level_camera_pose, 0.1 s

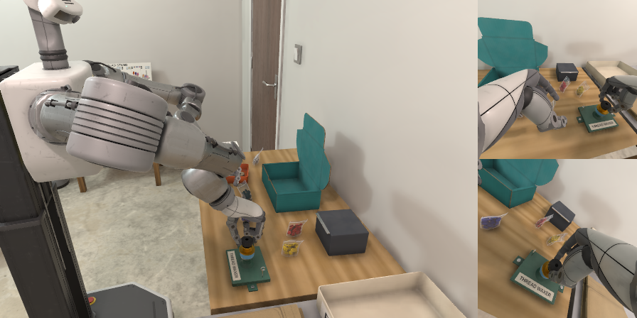R 16 543 667, -1 100 0, 98 1 20, 12, tips 15 31 134, 18 72 135, 7 47 72, -11 44 64. L -42 474 847, 16 78 -61, -97 0 -25, 24, tips 14 -23 134, 17 -79 135, 7 -47 80, -11 -44 71. Base. Camera 636, 0 42 91, 100 1 0
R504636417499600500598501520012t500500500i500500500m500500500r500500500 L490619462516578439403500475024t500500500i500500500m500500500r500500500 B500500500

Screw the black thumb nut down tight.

R504636417500600500596500471000t503527491i503474491m500500497r500501498 L490619462516578439403500475023t500501500r500500499
